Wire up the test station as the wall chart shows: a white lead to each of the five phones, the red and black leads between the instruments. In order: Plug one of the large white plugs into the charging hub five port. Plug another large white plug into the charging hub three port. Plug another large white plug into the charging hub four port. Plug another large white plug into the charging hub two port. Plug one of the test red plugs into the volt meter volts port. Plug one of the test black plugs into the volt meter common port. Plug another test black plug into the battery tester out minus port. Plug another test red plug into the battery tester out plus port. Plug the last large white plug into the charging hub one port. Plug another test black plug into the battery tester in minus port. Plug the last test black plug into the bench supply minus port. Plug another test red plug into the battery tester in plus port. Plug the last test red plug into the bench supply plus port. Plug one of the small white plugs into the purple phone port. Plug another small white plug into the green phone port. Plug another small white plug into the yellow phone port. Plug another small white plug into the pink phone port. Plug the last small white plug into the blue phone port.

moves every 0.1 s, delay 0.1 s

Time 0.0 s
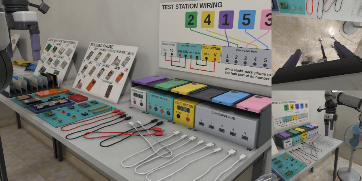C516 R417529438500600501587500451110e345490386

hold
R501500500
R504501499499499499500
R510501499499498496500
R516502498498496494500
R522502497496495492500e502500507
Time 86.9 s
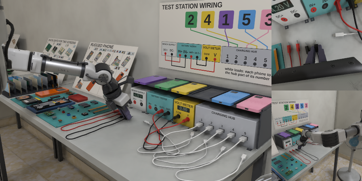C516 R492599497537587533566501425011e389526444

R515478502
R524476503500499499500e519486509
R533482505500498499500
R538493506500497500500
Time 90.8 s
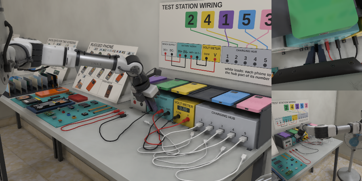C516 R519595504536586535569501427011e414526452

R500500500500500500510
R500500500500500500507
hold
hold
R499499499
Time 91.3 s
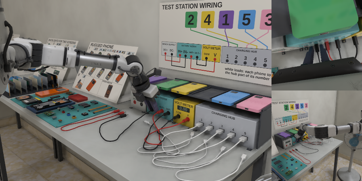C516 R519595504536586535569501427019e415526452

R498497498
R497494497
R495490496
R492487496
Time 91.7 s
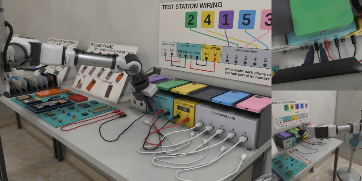C516 R517592503536586535569501427018e412525452

R485485497500501500500
R476486498
R468488500499502500500
R462493502499503500500
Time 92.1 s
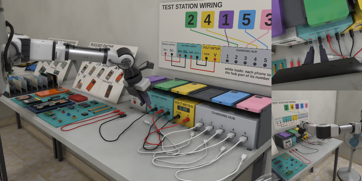C516 R508586502537586534567501426018e402522449

R458501503500503500500
R460508503500503500500e468497488
R467512503
R475513502500501501500
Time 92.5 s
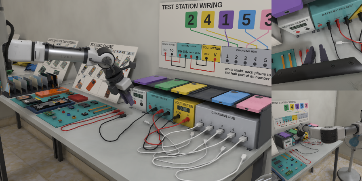C516 R491588504538586533565501424018e389522444

R485513501
R492509501
hold
hold
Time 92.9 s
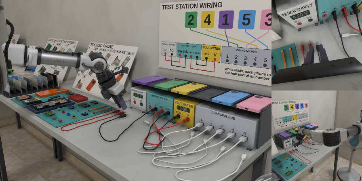C516 R486592504538587533564501423018e386524443

hold
hold
R500503500500502500500
R500508500500503499500
R500513500499503499500
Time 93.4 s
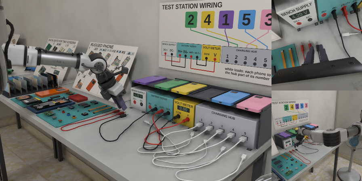C516 R486593504539587532562501422018e385525443

R500515499499503500500
R500514499500502500500e502505501
R500512500
R500508500500501500500
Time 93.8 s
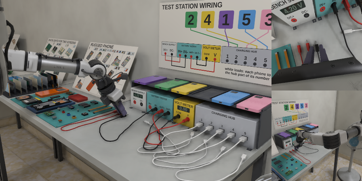C516 R486600504540587530560500420018e386528443

R500505500
R500503500
hold
hold
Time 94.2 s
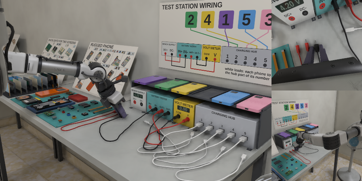C516 R486601504540587530559500419018e386529443

R500500500500500500482
hold
hold
hold
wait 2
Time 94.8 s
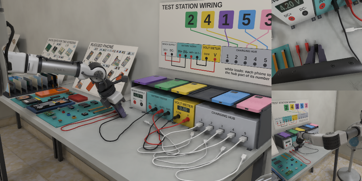C516 R486601504540587530559500419011e386529443

hold
R500497500
R500494500
R502487502500499500500
R505482505
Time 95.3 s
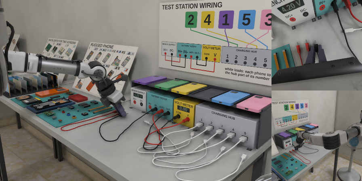C516 R487598504540587530560500420011e386528443

R512478510500497500500
R517479515500495500500e520487510
R522487518500495500500e525492511
R523497520500495500500e528499511
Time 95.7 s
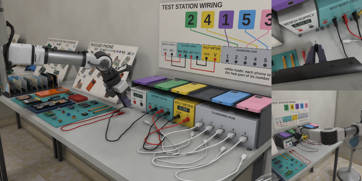C516 R494590510538587532564500423011e394524447

R520506518500495500500
R514510513501497500500
R508509507501498499500
R503506504
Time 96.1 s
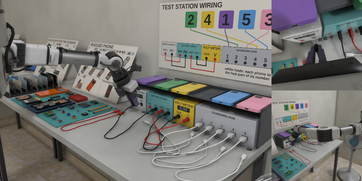C516 R500593516537587534568500427011e403526449

hold
R500501500
hold
hold
R500501501500500501500
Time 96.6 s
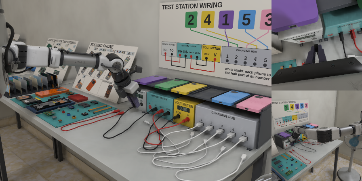C516 R501594516537586534568500427011e403527449

R501501502
R502501503
R503500503
R504500503
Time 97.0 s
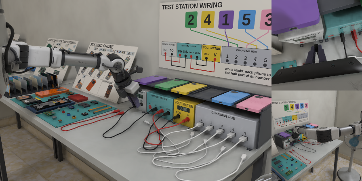C516 R501595517536587534568500427011e404527450

R504500504
R504500504
R505500504500500500500
R505500505
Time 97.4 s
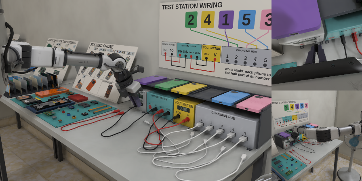C516 R503595519536587534568500427011e407528450

R505500505
R506500505
R507500506
hold
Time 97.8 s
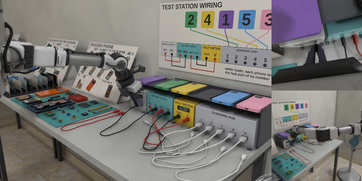C516 R504595520535587533568501427011e409528451

R504500503
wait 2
R503500502
R502500501
R501500500e499497500
R500500499
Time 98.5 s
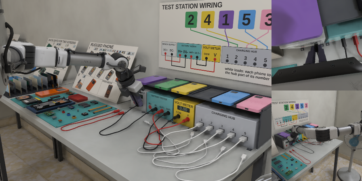C516 R504595520535587534568501427011e408527451

hold
hold
R500500499500500500510
R500500499500500500507
